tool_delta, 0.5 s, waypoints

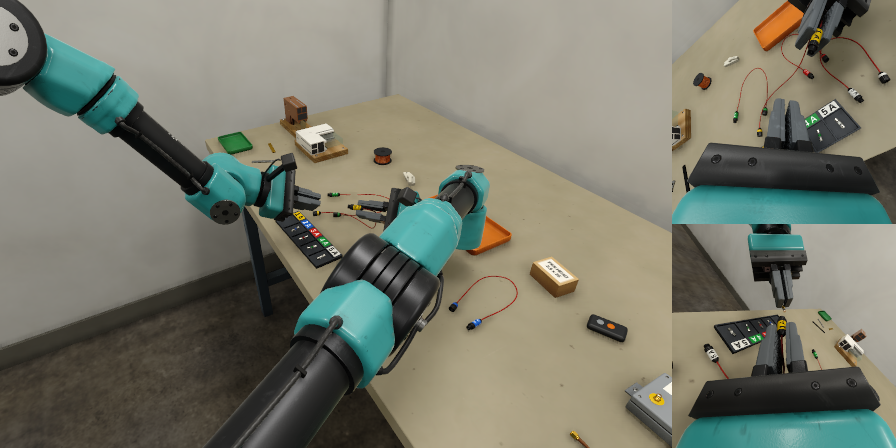R 38 495 722, -94 0 33, 23 -71 67, 9. L -70 493 757, 86 45 24, -5 54 -84, 4. Camera 600, -2 59 81, 100 4 0

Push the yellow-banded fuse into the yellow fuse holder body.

R500500500500500500491 L556517519493515535496
